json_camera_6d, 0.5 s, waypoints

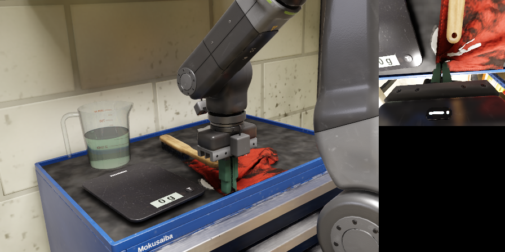R 77 119 739, 5 96 28, 81 -21 55, 3. Camera 343, -6 -96 -28
{"arm": {"position": [0.077, 0.119, 0.739], "rotation": [-0.590, -0.198, 0.783, 0.806, -0.210, 0.554], "gripper": 0.003}}

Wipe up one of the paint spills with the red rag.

{"arm": {"position": [0.094, 0.117, 0.750], "rotation": [-0.589, -0.199, 0.783, 0.806, -0.209, 0.553], "gripper": 0.060}}
